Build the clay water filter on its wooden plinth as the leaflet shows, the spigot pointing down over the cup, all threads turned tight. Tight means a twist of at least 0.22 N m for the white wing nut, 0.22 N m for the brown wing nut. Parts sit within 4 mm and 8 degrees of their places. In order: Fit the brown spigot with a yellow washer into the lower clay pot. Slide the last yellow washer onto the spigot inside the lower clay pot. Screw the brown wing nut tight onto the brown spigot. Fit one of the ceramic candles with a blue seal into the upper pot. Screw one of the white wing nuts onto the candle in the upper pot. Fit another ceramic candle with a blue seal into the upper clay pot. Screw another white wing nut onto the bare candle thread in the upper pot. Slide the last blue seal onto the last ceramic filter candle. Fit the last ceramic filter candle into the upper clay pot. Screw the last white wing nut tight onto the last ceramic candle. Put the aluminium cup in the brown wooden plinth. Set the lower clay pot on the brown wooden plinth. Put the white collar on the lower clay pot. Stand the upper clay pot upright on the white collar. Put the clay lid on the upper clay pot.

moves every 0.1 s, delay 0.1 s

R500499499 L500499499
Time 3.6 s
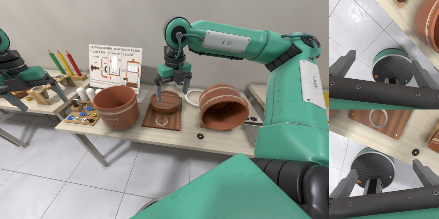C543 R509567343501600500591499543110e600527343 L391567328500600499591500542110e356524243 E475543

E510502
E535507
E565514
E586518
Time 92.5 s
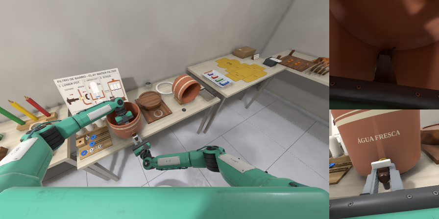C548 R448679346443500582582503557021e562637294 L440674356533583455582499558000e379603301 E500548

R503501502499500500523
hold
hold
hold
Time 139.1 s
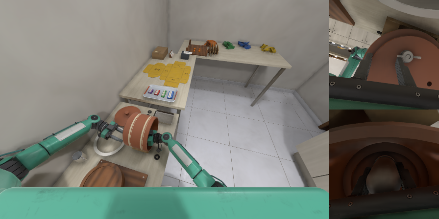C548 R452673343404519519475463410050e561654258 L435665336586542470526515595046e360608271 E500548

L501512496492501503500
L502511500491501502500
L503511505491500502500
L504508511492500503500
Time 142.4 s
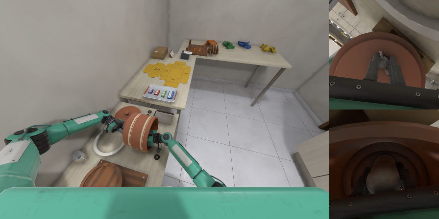C548 R452673342404518520475463411050e561654257 L439671345582537457523548585020e371599295 E500548

L500499500519500495500
L500499500519500495500
L500499500517500495500
L500499500513501496500e495499493
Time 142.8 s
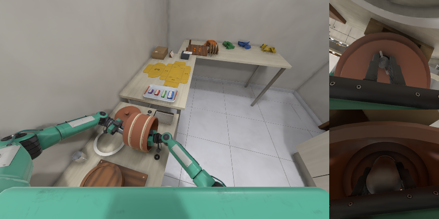C548 R452673342404519520474463411050e561654257 L439672346585541468525521594020e366599289 E500548

L500499499510500498500
L500499499508500498500
L500499499507500498500
L500499499507500498500
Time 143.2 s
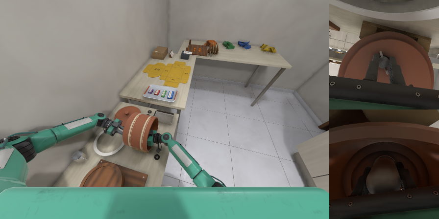C548 R452673342404518520474463411050e561654257 L439671346587542474526506596020e364599286 E500548

L500499499507500498500
L500499499507500498500
L500499499507500498500
L500499499507500499500
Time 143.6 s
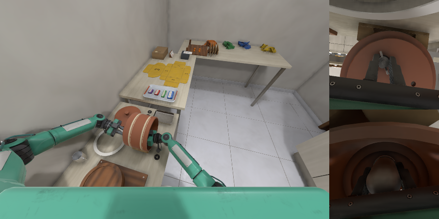C548 R452673342404519520474463411050e561654257 L439671346588542478526496596020e363600284 E500548

L499499499507500499500
L499499499507501498500
L499499499507501498500
L500499499507500498500
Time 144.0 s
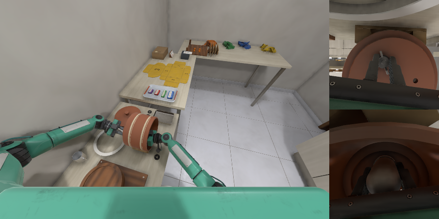C548 R452673342404519520474463411050e561654257 L439671346589542483526485595020e361600282 E500548

L500499499507500499500
L500499499506500499500
L500499499504500499500
L500499499503500499500
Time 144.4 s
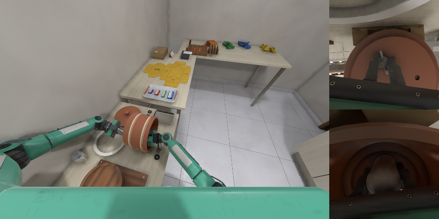C548 R452673342404519520474463411050e561654257 L439671347590541486525476594020e361601280 E500548

R501499499500500500500 L501499499499500500500
hold
hold
hold
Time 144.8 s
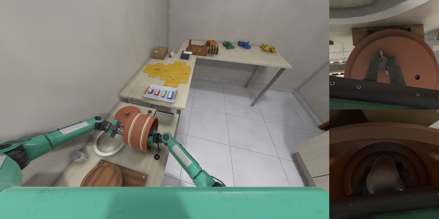C548 R452673342404519520474463411050e561654257 L439671347590541486525475594020e361601280 E500548

hold
L501499499503500500500
L501499499506500499500
hold
hold
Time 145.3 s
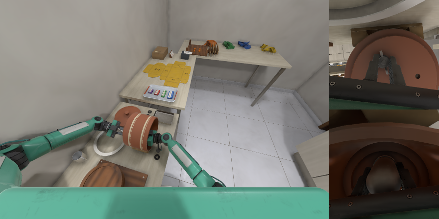C548 R452673342404519520474463411050e561654257 L439671347591541488525473593020e361601279 E500548

hold
L501499499503500500500
L501499499504500499500
hold
hold
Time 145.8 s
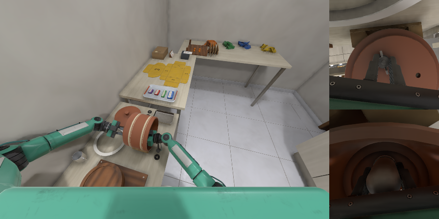C548 R452673342404519521474463411050e561654257 L439671347591540489525470592020e360601278 E500548

R501499499500500500500
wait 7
R501499499500500500514 L501499499501500500515
hold
hold
